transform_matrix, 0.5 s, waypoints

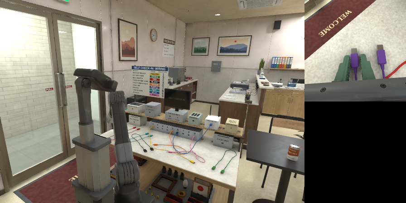R 525 498 16, 41 50 -77, 77 -63 0, 20. Base. Camera -555 -516 656, 83 50 -24, 51 -86 2
matrix: 0.485 0.774 0.406 0.525 0.594 -0.633 0.497 0.498 0.642 0.000 -0.767 0.016; gripper: 0.020
base: 0.000 0.000 0.000

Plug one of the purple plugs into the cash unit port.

matrix: 0.487 0.775 0.403 0.525 0.595 -0.632 0.497 0.497 0.639 -0.002 -0.769 0.049; gripper: 0.000
